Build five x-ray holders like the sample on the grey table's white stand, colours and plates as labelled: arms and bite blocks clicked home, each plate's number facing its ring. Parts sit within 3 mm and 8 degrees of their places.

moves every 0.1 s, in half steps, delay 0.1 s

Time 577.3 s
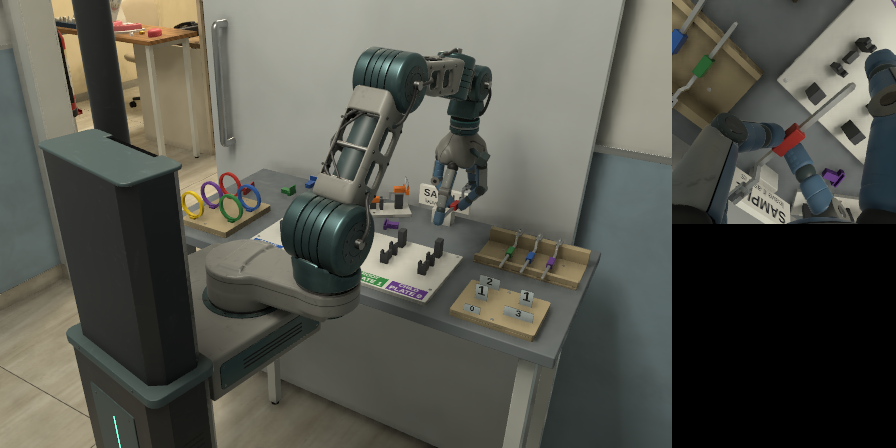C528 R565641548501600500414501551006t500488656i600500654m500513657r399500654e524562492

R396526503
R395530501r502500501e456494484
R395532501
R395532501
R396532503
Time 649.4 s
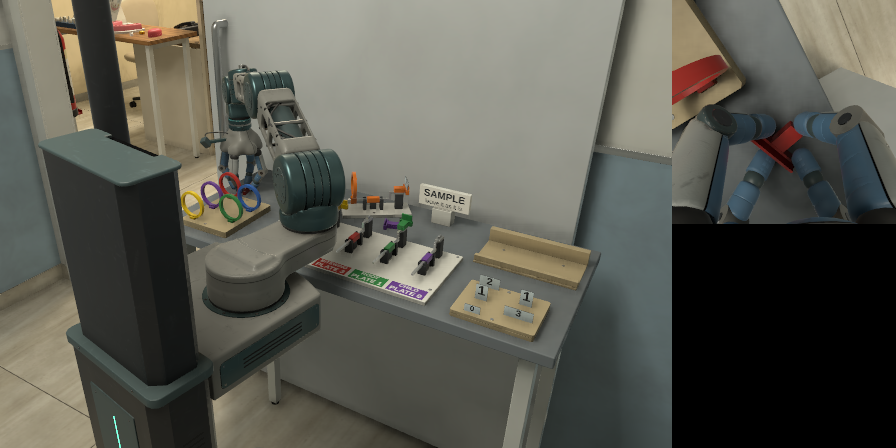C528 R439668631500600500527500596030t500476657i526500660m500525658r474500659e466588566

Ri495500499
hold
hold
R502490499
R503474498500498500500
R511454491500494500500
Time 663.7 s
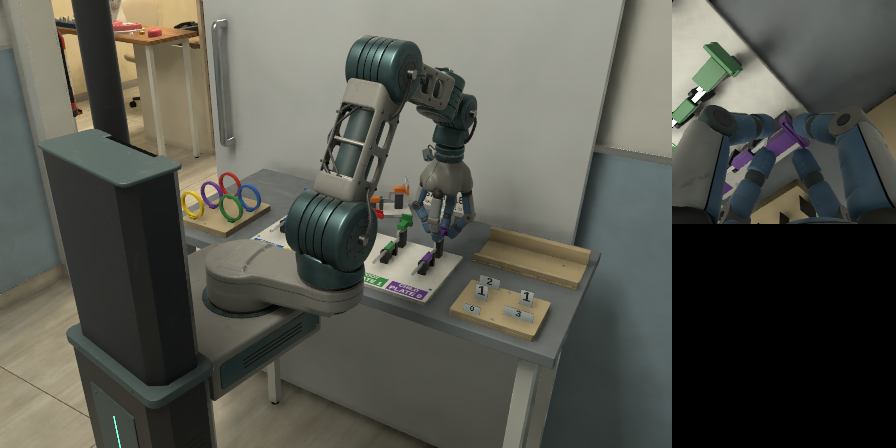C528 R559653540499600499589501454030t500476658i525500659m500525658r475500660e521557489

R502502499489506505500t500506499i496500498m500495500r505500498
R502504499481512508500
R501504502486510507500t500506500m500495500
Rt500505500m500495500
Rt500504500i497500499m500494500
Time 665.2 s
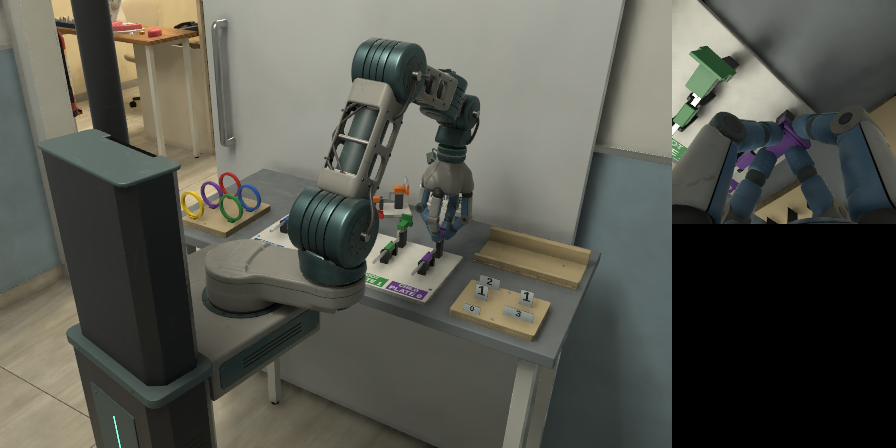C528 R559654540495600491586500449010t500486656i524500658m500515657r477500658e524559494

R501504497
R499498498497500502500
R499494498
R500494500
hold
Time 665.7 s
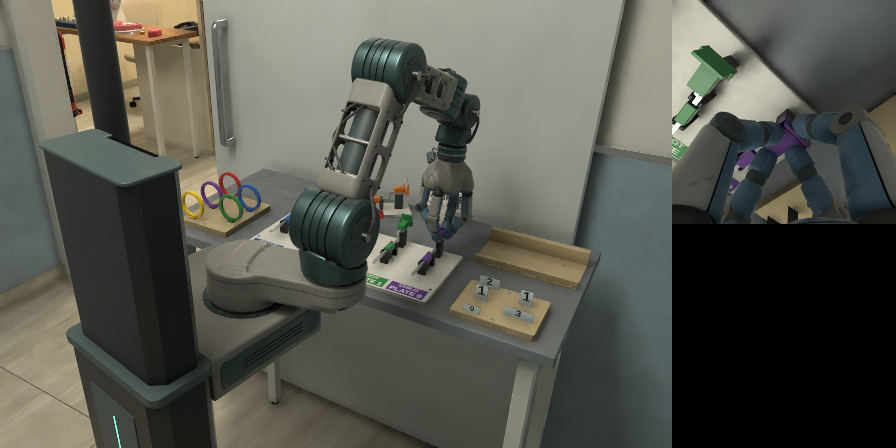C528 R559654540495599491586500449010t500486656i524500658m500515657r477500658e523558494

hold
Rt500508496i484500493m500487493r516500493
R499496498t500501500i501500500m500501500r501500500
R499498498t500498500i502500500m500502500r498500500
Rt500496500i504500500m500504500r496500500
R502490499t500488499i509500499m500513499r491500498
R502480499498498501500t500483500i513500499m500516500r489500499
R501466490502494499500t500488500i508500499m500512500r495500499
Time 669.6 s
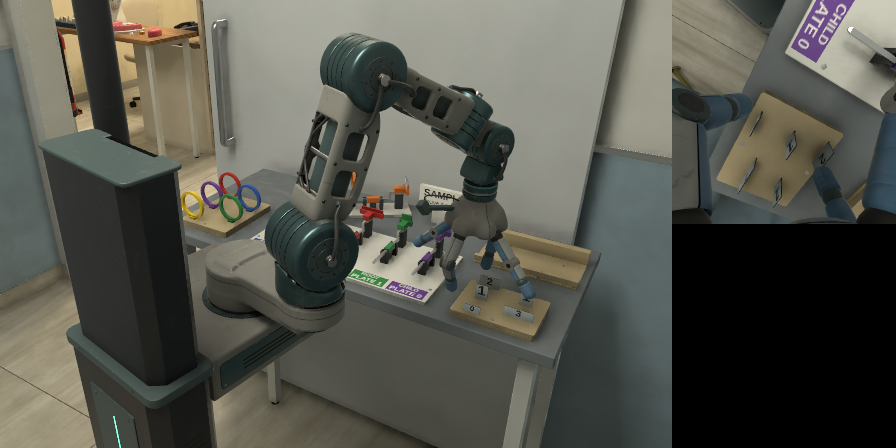C528 R566653492500600501568500573085t500450658i624500638m500554658r376500638e512552461

R504508463499468498500t500512500m500488500
R502502482498484501500t500512500m500487500
R502502492498494501500t500512500m500487500
Rt500512500m500487500
Rt500513500m500487500
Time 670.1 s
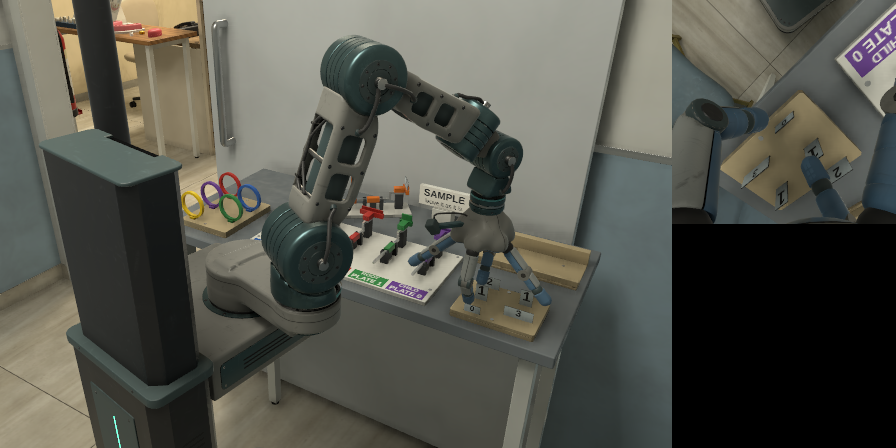C528 R567654485500600500550500586048t500469658i624500638m500536658r376500638e512552458

Rt500506500m500487500
Rt500506500m500488500
Rt500505498i499500501m500493497
Rt500514494i497500503m500484491r503500503
Rt500505498i499500501m500492497r501500501
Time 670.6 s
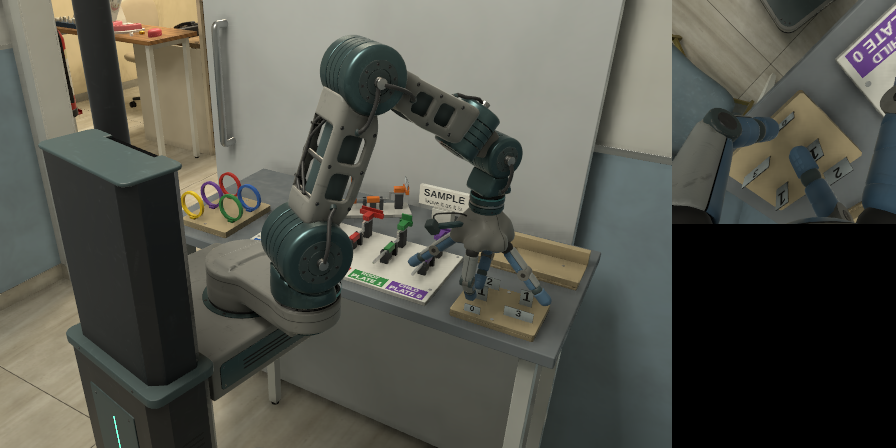C528 R567654485500600500551500586019t500481657i624500638m500520657r376500638e512552458

Rt500507496i497500503m500486494r503500503
R501504502t500507496i494500505m500485493r506500505
R501512502t500493504i502500498m500508505r498500498
R500524500t500491505e509510499
R500536500
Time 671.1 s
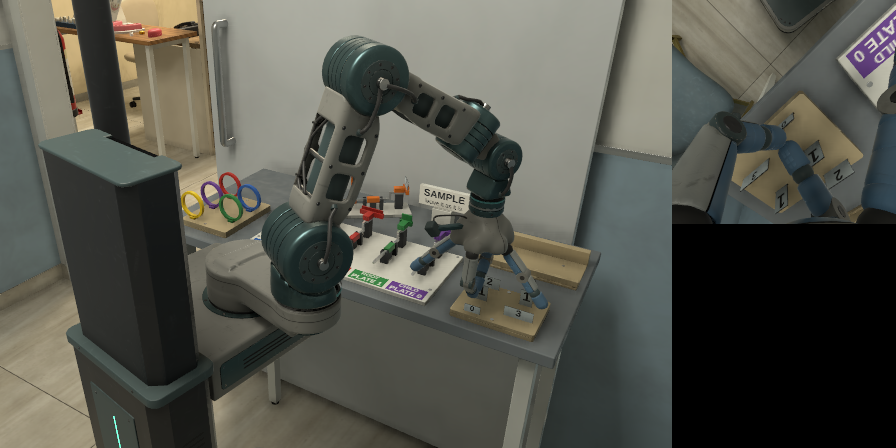C528 R567656485500600500551500586004t500487655i621500641m500509653r379500641e513552459

R499538498
R501532502
R500518500m500501500
hold
R500500500
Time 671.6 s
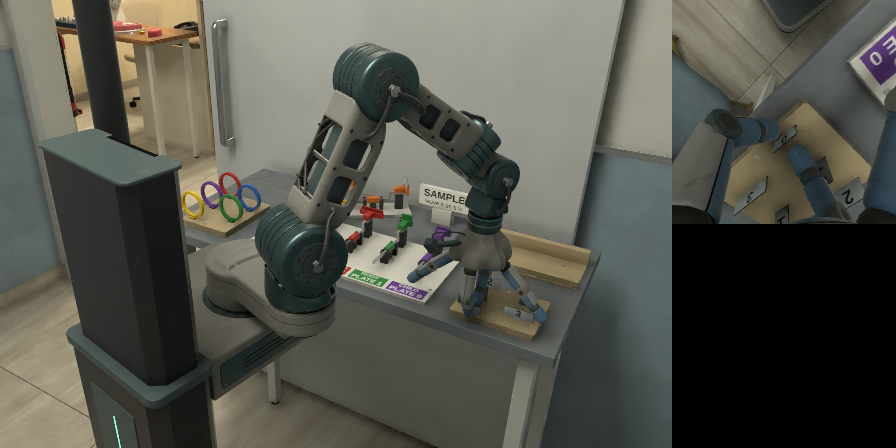C528 R567664485500600500551500586018t500481657i624500638m500519658r376500638e516555460

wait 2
Rt500505500m500495500
hold
Rt500505500m500495500
Rt500505500m500495500
Rt500505500m500495500
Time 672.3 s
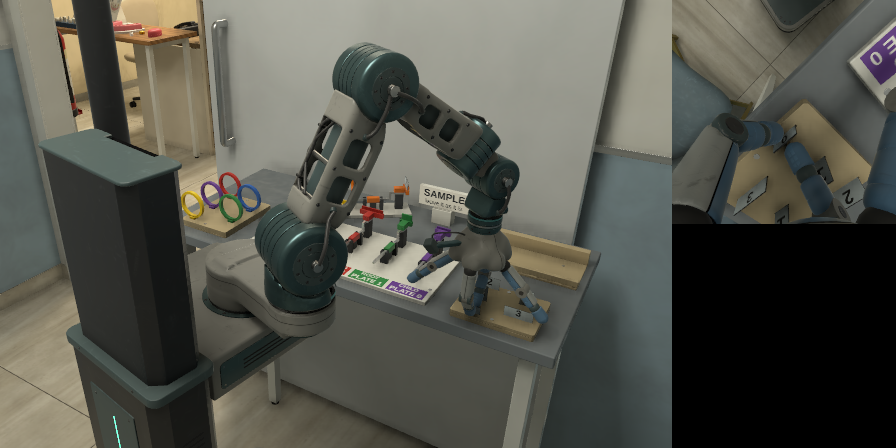C528 R567664485500600500551500586009t500486657i624500638m500514658r376500638e516555460

Rt500505500m500495500
Rt500505500m500495500
Rt500501500m500498500
R500496500t500509494i497500503m500485491r503500503
R500490500t500518488i493500506m500472480r507500506
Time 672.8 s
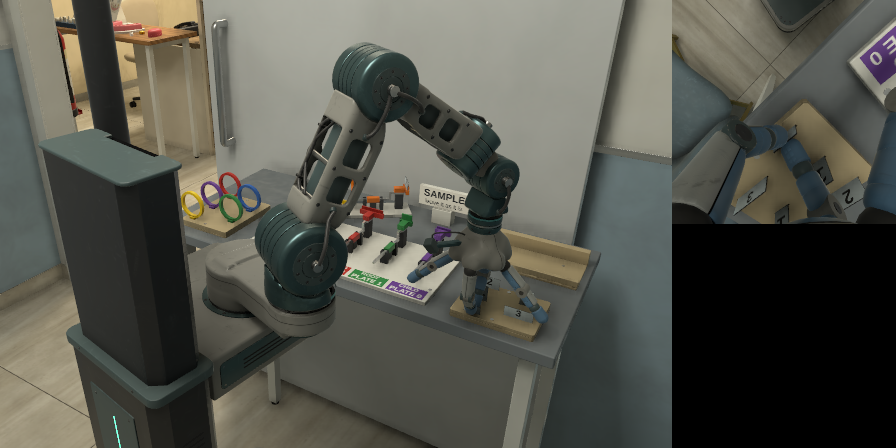C528 R567664485500600500551500586000t500491658i624500638m500510658r376500638e516555460

R499472503t500523483m500465471
R499452506i493500506r507500506
R499438513i493500505m500466473r507500505
R498434526501500502500i493500505r507500505
R496440544502500503500t500522485i493500505r507500505
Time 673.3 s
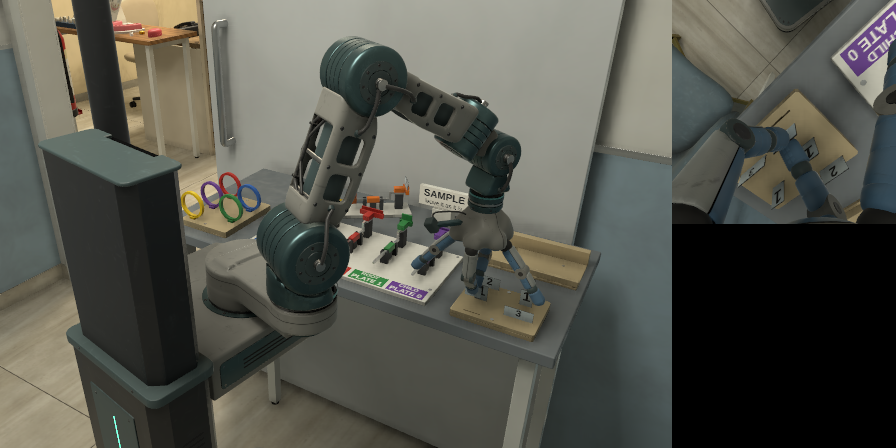C528 R567652487500600500551500586000t500493656i614500646m500507656r386500646e512552458

R494452559502500503500i493500505r507500505
R492468575502500506500i493500505r507500505
R493480587502500506500
R491492595504500507500
R489500599504500507500i500500499r499500500
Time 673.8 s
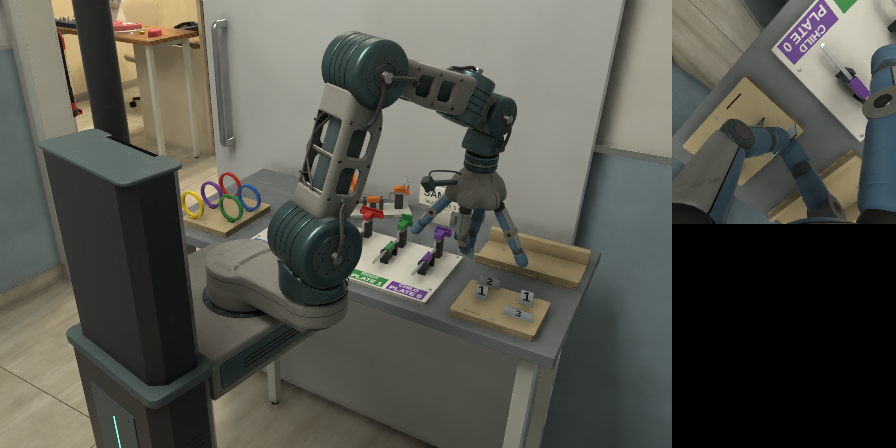C528 R565642506496600502551500586000t500494656i605500653m500507657r395500653e513551464

R489506602504500507500
R490508603504500507500i501500499r498500498
R489508599504500507500i495500503r497500498
R489508592505500504500i493500504e528520553
R492506575505500504500i495500503
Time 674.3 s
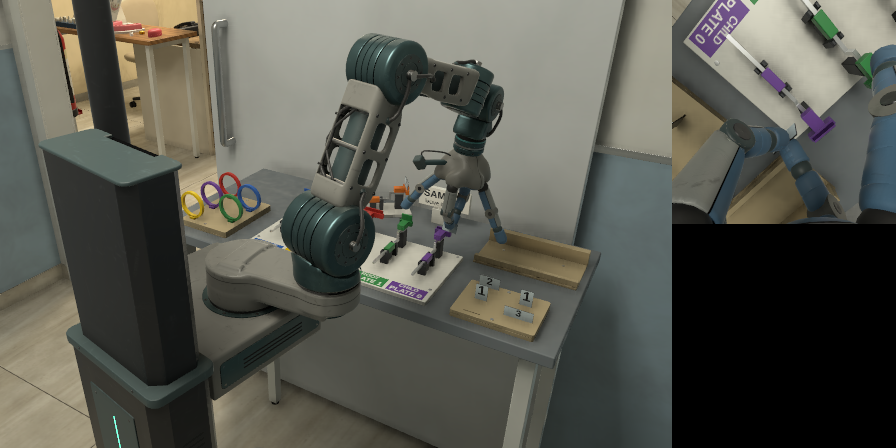C528 R562644533490599505551501586000t500494656i604500653m500507657r392500651e522554479

R495504549
R499502527
hold
hold
hold
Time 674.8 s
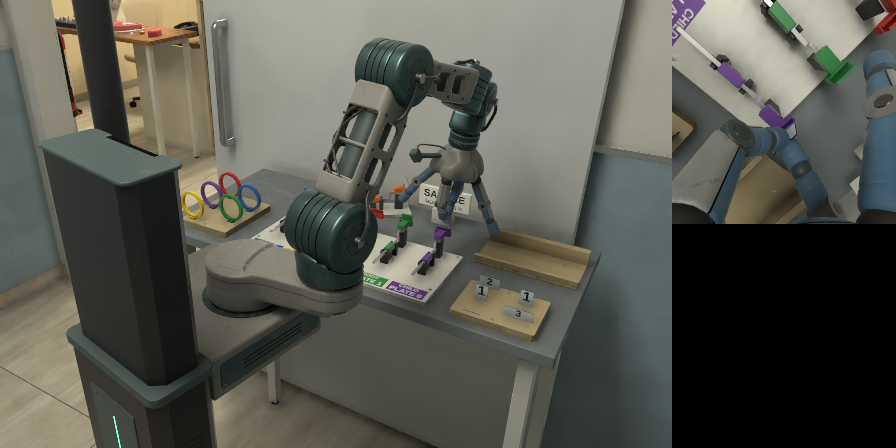C528 R561645542489599507551500586000t500494656i600500655m500507657r391500650e525557486

hold
Rt500520487i507500496m500466472r495500496
Ri510500494
Ri512500493r495500496
Ri511500493r495500496
Ri509500494r495500496
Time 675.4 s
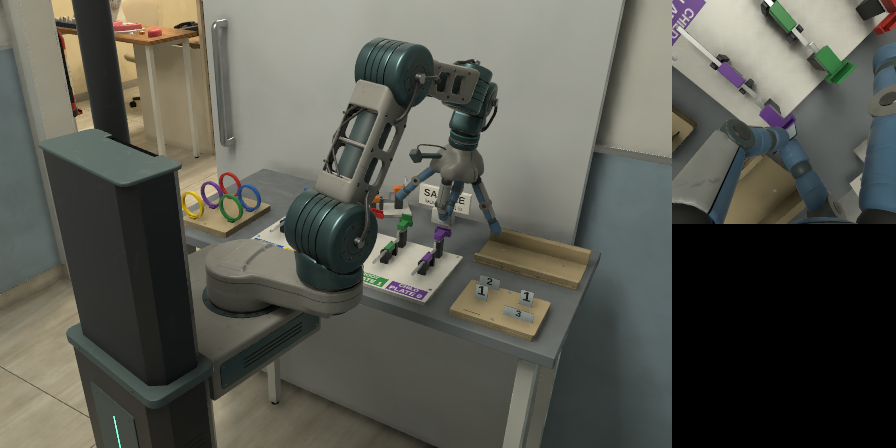C528 R561645542489599507551500586000t500493656i608500650m500507656r387500647e525557486

Rr495500496
Ri505500496r495500496
Ri505500496r495500496
hold
hold
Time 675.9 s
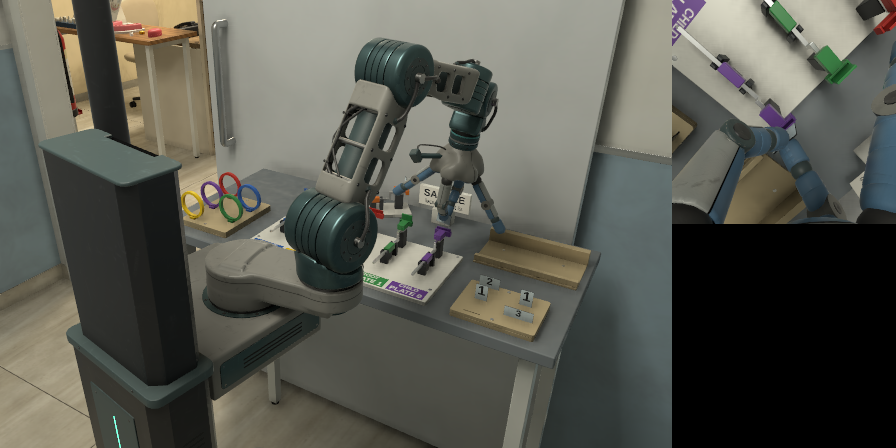C528 R561645542489599507551500586000t500493656i618500643m500507656r380500642e525557486

R500508500502500499500
R499514498503500498500
R499516498
R500514500503500501500
R502512503
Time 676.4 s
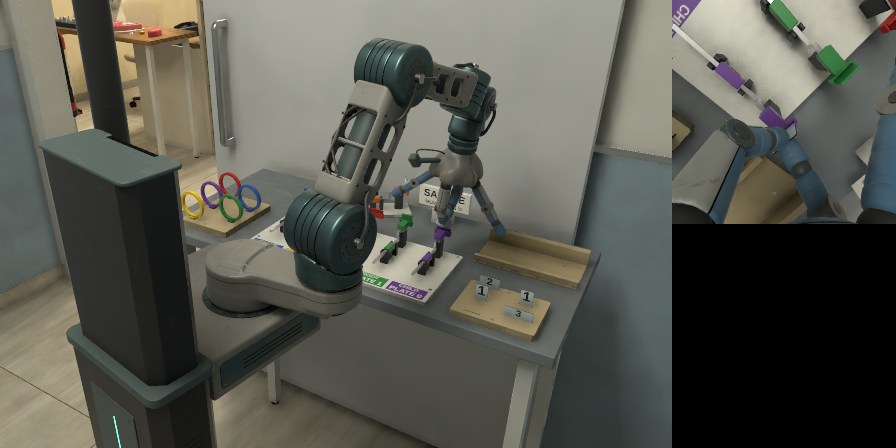C528 R561647542490599509551498586000t500493656i621500641m500507656r378500640e525557486

R503510501
R503506501
R504504499
hold
R500504500498500497500
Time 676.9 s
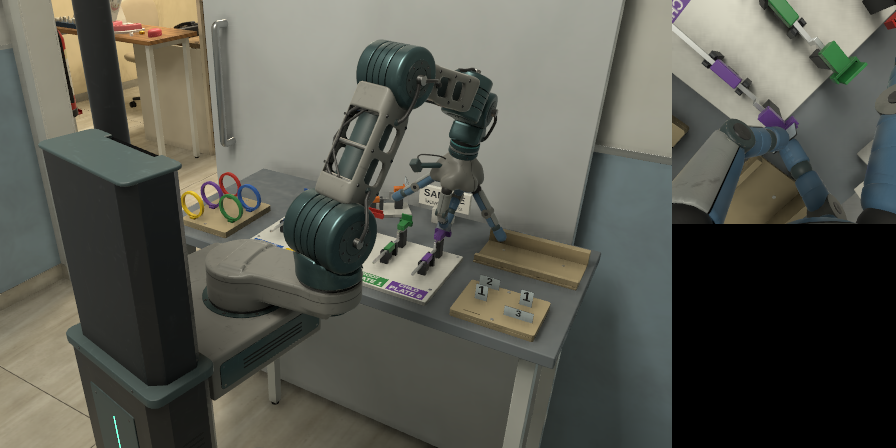C528 R562649542489599509551498586000t500493656i621500641m500507656r378500640e526558486

R495506503493500486500
R490508507487500477500
R492506503491500482500
R497504502494500492500
R500504500
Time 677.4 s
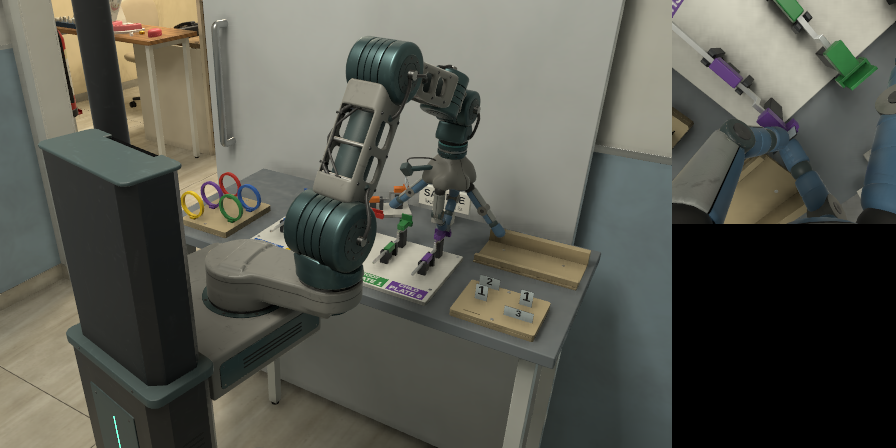C528 R561651543501600503551497586000t500493656i621500641m500507656r378500640e521557488

hold
hold
Rt500516490i504500497m500473480r497500497
R500500500t500504497i501500499m500491494r499500499
Rt500498500i499500500m500502500r501500500
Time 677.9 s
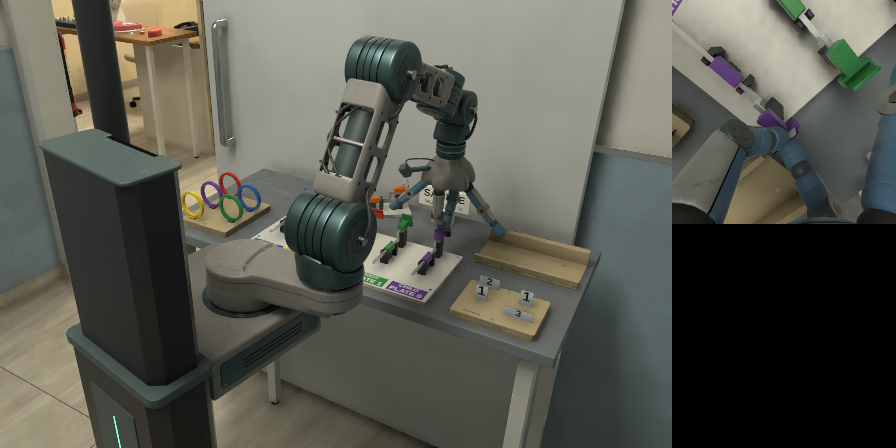C528 R561651543501600502551497586000t500493656i622500640m500507656r377500639e521557489

Rt500495500m500505500
Rt500494500i499500501m500506500r501500501
Rt500489500m500511500
Rt500492501i502500499m500509501r499500499
Rt500493502i503500498m500506501r498500499
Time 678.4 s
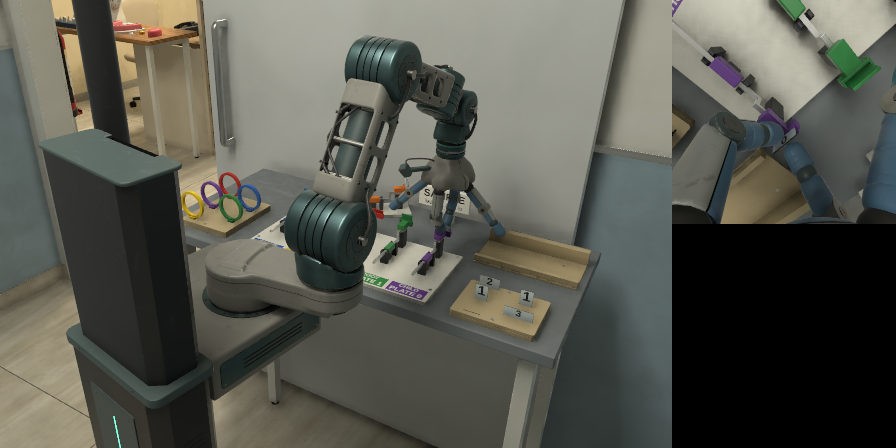C528 R561651543501600502551497586013t500484656i621500641m500516657r378500640e521557489

Rt500496502
R499498498i502500498m500500501
R499498498
R500488500t500498501m500499500
R502476499
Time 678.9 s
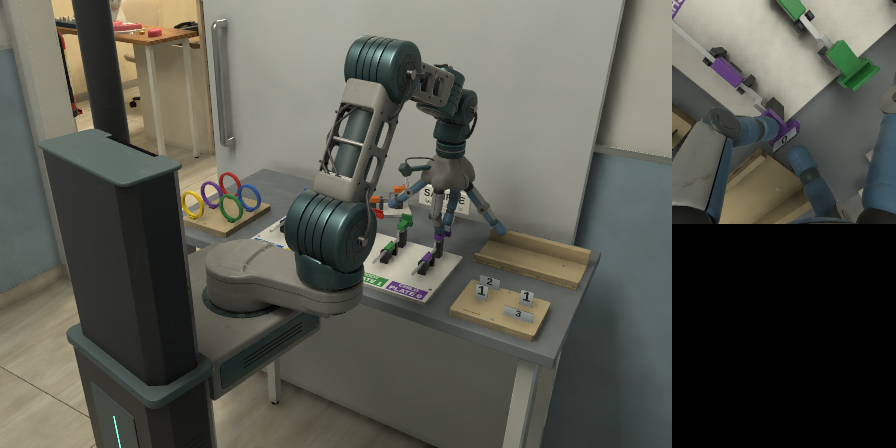C528 R561651543501600502551498586021t500479658i624500639m500519658r376500638e521557488

R507464488t500501500
R511460473t500502500
R521470452
R528482433
R534496417498500501500
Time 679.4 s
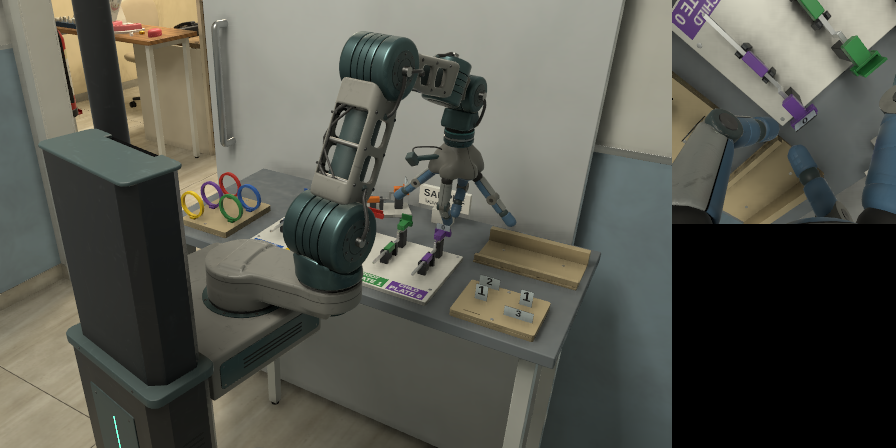C528 R565642535502600502551497586019t500480658i624500638m500519658r376500638e519554483

R538508409
R541516407
R541520407498500501500
R540522406e509510460
R539524407
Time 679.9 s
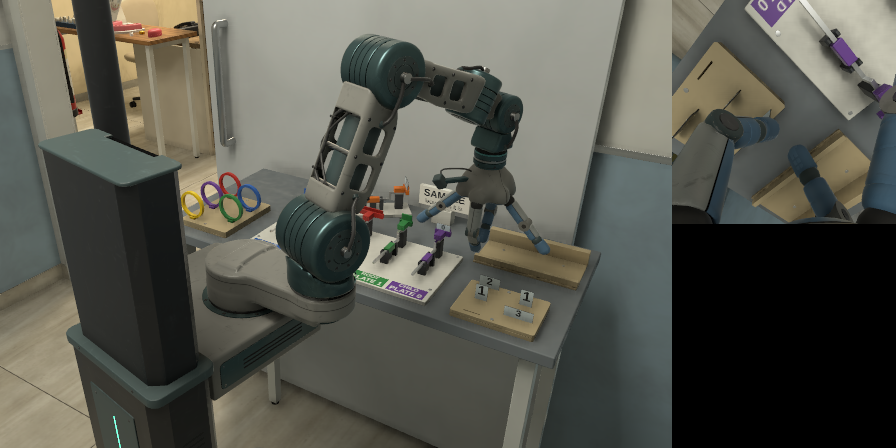C528 R575645511500600501551499586019t500481658i624500638m500519658r376500638e520554472

R539524407
R539524411
R537522415497500499500
R532520423
R524514446
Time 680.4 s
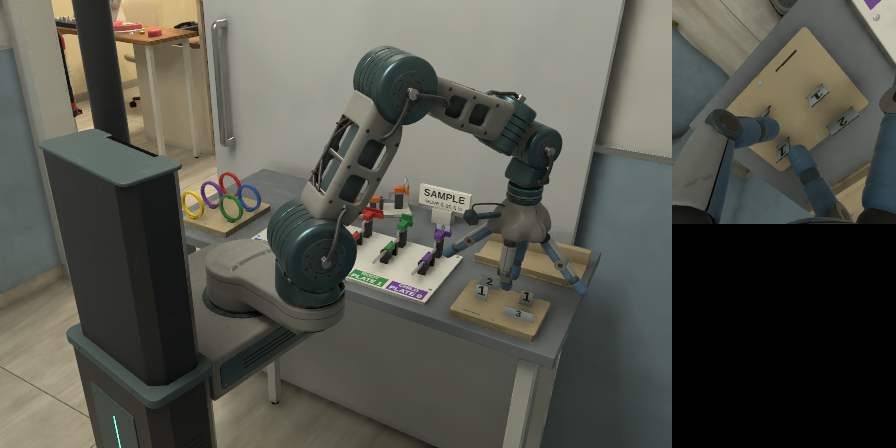C528 R585652487500600501550499586019t500481658i624500638m500519658r376500638e523556463

R515508466
R506504484
hold
hold
hold
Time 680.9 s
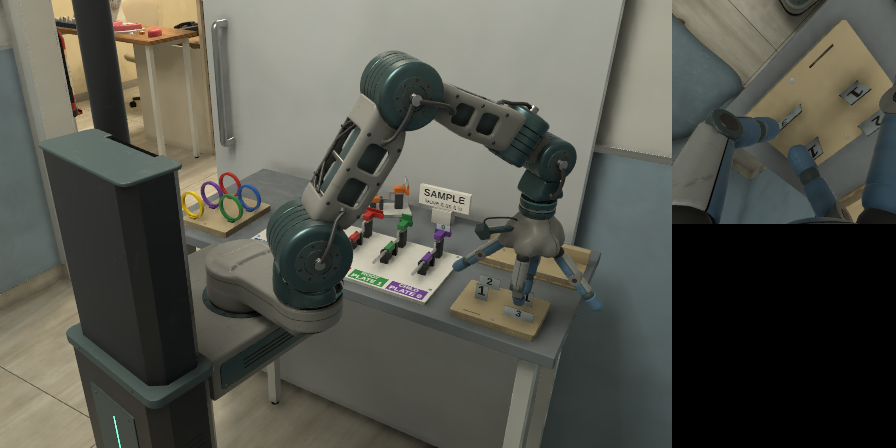C528 R588654480500600500550499586019t500481658i624500638m500519658r376500638e525557460

hold
R500508500
R500518500
R501532502
R501540502
R500536500
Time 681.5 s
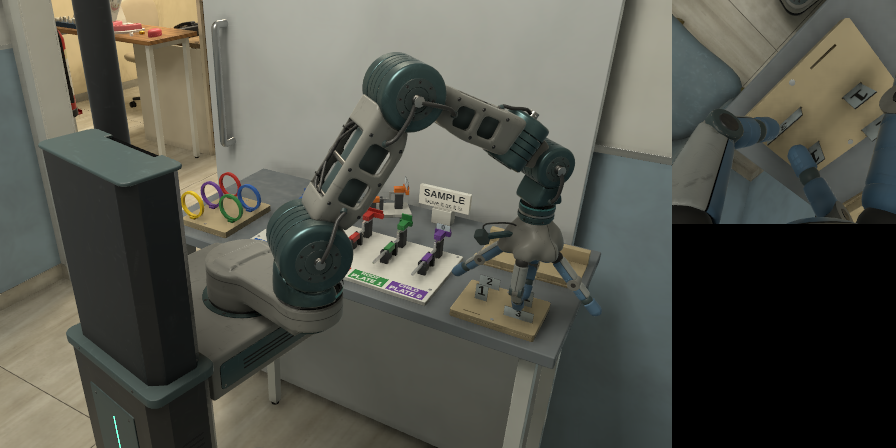C528 R588657480500600500551500586019t500481658i624500638m500519658r376500638e527558461

R499524498
R500510500500500500500
hold
R500500500
hold
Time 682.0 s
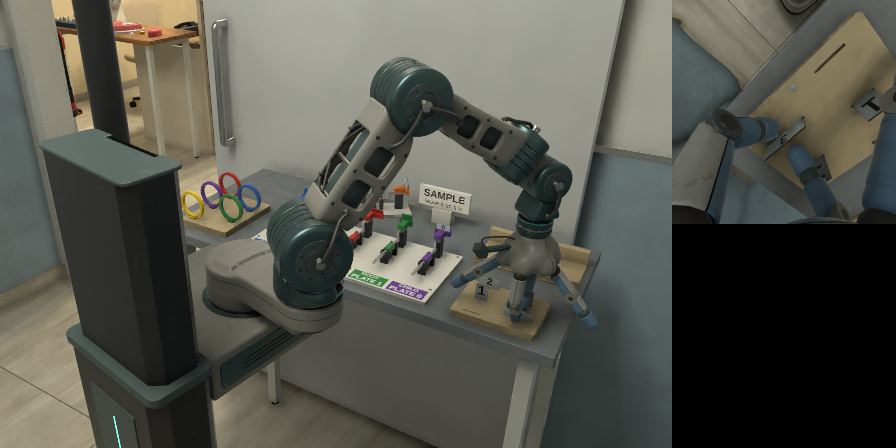C528 R588663480500600500551500586019t500481658i624500638m500519658r376500638e529560461

Rt500506500m500495500
hold
Rt500507499m500495500
Rt500507499m500494500
Rt500506500m500495500
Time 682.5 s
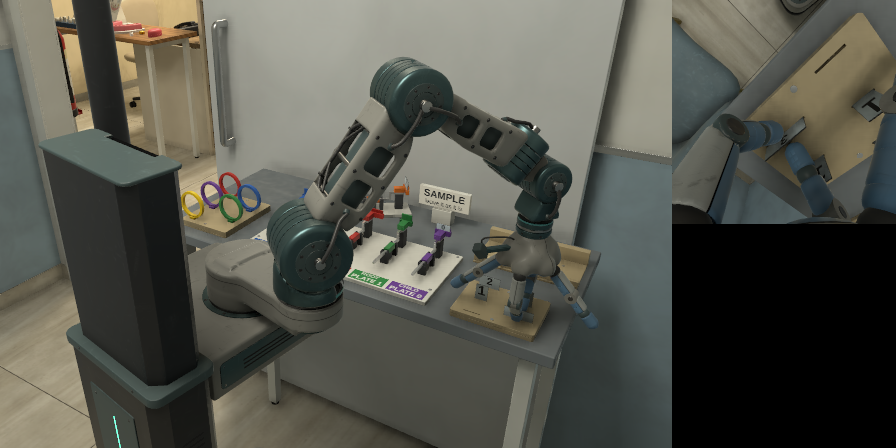C528 R588663480500600500551500586009t500486658i624500638m500515658r376500638e529560461

Rt500505500m500494500
Rt500504500m500494500
R500492500t500509495i499500501m500486492r501500501
R498480501t500517488i496500504m500474481r504500504
R498462504t500524481i493500506m500465469r507500506
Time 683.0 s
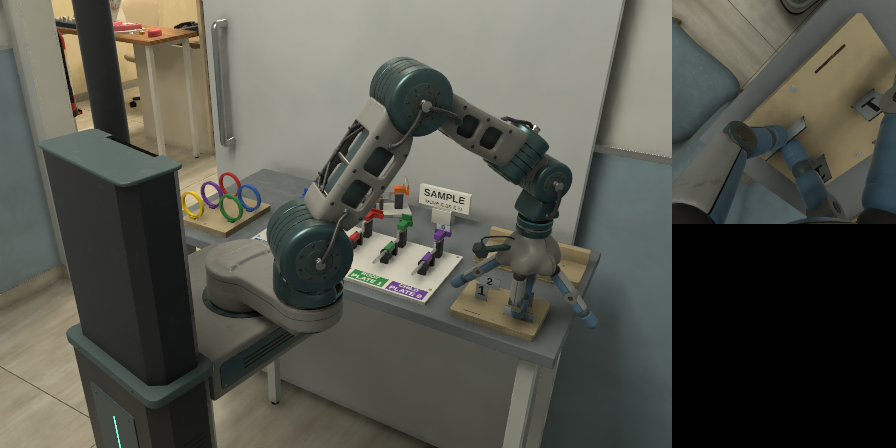C528 R588662480500600500551500586000t500493658i623500639m500509658r377500639e528559461

R494450509t500523483i493500506m500466472r507500506
R486446519i493500506m500466472r507500506
R477448530i493500505m500466473r507500505
R467454544499500503500i493500505r507500505e471490503
R456460556
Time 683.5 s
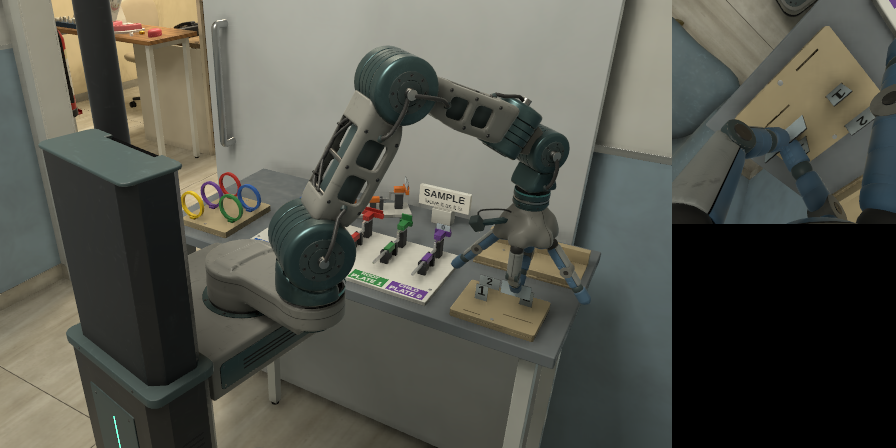C528 R585650484501600500551499586000t500494656i614500646m500508657r385500646e523555461

R446468567502500503500i493500504r507500504
R441476581
R438484583t500522485i494500503r506500503
R436490584502500503500i494500503r506500503
R436494584i494500503r507500503
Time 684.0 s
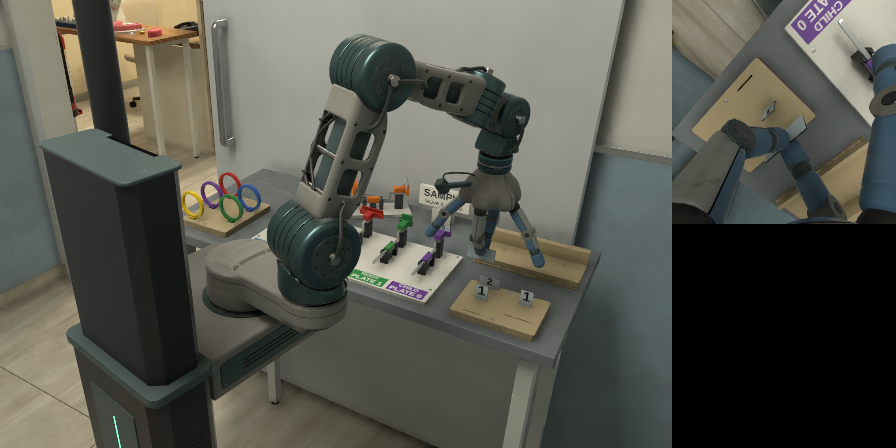C528 R571642503499600501551500586000t500494656i605500652m500508657r395500652e515552465

R436498584502500503500i494500503r506500503
R436500584
R436502584501500504500
R436504584
R436504584502498503500
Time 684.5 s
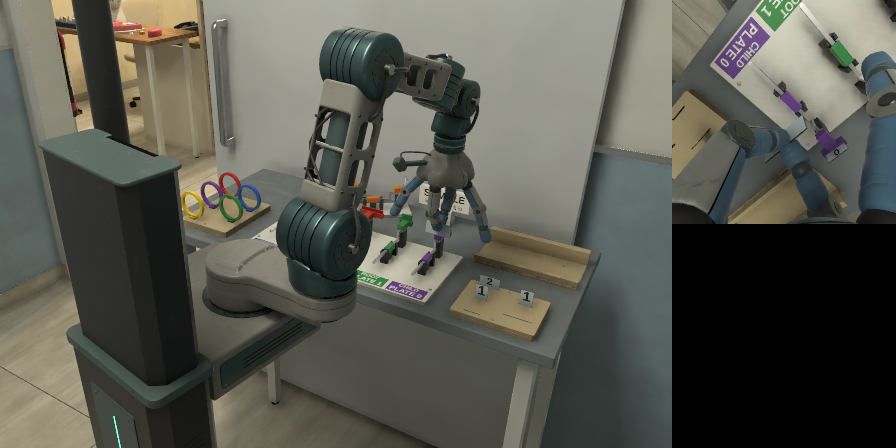C528 R553641525497600502551500586000t500494656i598500655m500508657r402500655e512551473

R436504584
R436504584502500503500
R436504584
R438504583502500503500e501516548
R440504579e498516547
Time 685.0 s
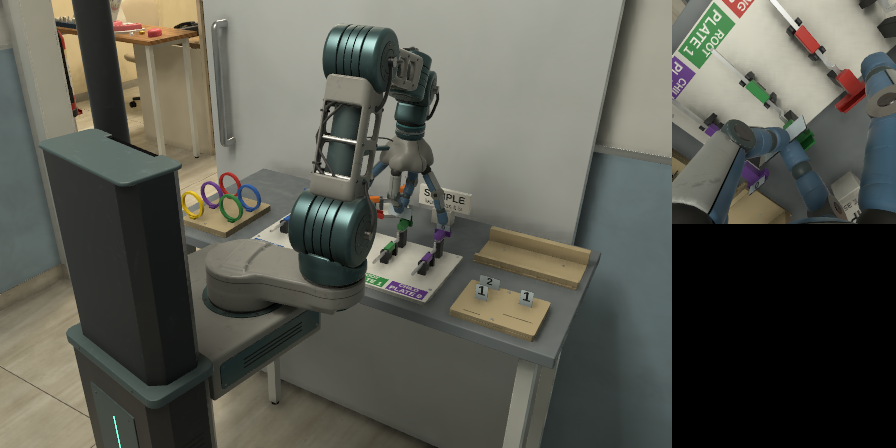C528 R536642548495600502551500586000t500494656i598500656m500508657r402500656e512551485

R446502567
R461502553
R476502533503500501500
R489500512
hold
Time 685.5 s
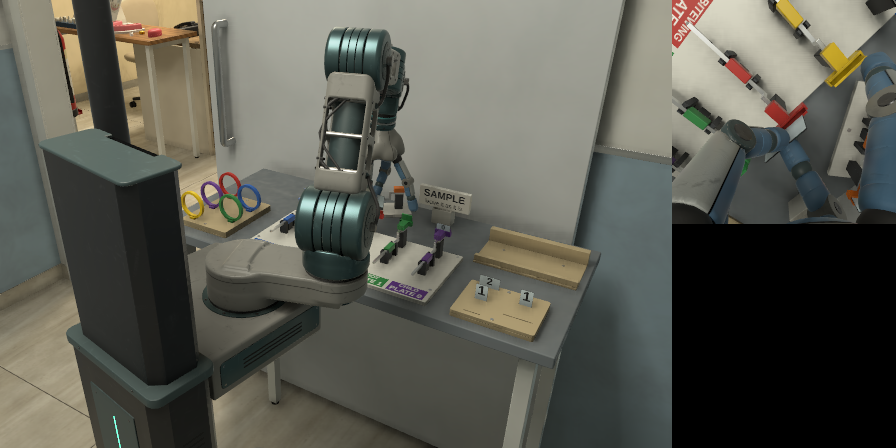C528 R524643564494600503551500586000t500494656i598500656m500508657r402500656e511554496

R500500500501500502500
hold
hold
Rt500521487i509500495m500465472r491500495
Ri515500492r485500492
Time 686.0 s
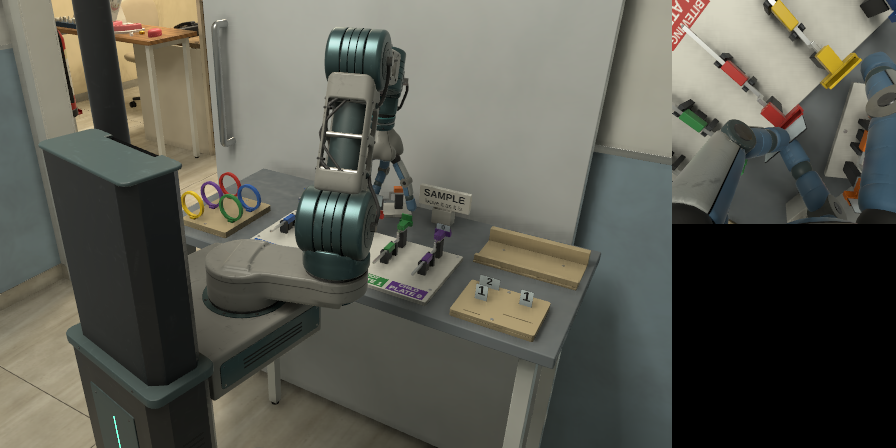C528 R523643565493600504551500586000t500494656i598500656m500508657r402500656e511554496

Ri514500491r486500491
Ri513500491r486500491
Ri508500493r491500493
Ri511500491r490500492
Ri511500491r495500495
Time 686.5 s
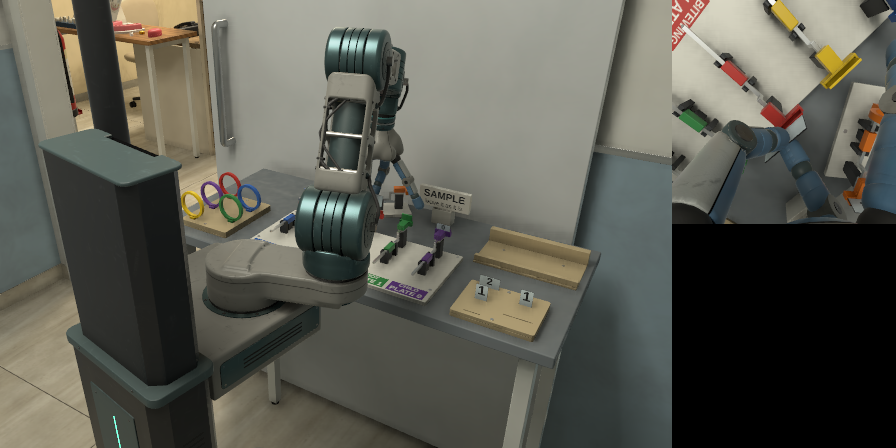C528 R523643565493600504551500586000t500494657i616500645m500508657r383500644e511554496

Rr495500496
hold
hold
R500508500503500498500
R499514498507500496500
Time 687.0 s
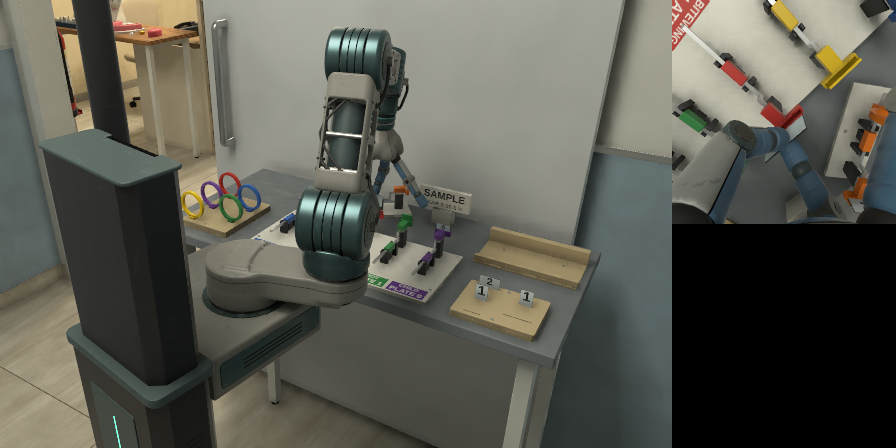C528 R523643565493600504551500586000t500494657i627500636m500508657r376500638e511554496

R498516497
R499514498
R501514502
R502514503
R504510502
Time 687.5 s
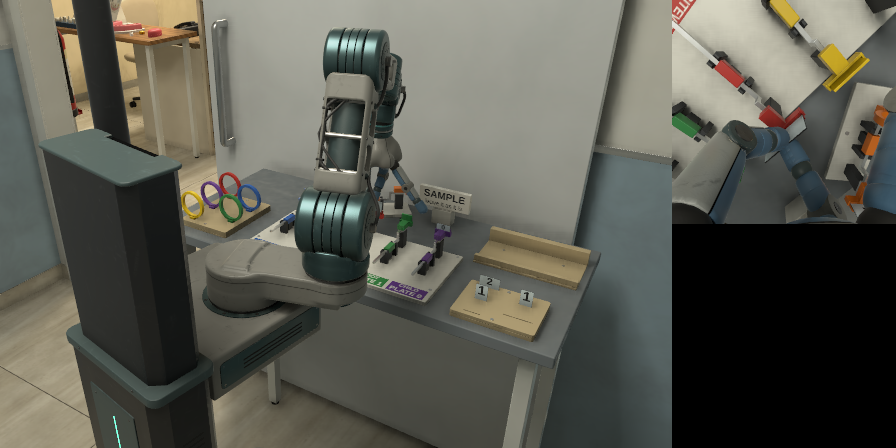C528 R523647565495600507551496586000t500494657i627500636m500508657r376500638e511554495

R504504499
R503502498
R502504499499500498500
R497508502496500491500
R492508503493500486500
